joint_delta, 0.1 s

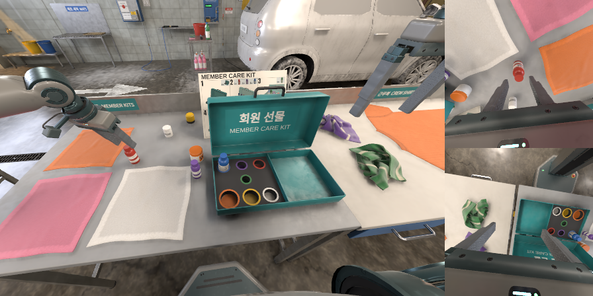R joints -4 121 27 113 -53 96 -147, 410 -439 1161, 0 0 -100, 0 100 0, 128. L joints 111 60 -106 117 90 -73 36, 594 313 960, 29 -11 -95, 35 94 0, 58. Torso joints 621. Base. Head -7 45. Camera 135 -10 1349, 70 -9 -71, -12 -99 0

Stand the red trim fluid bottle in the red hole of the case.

L467503490507465526510500 B500500500
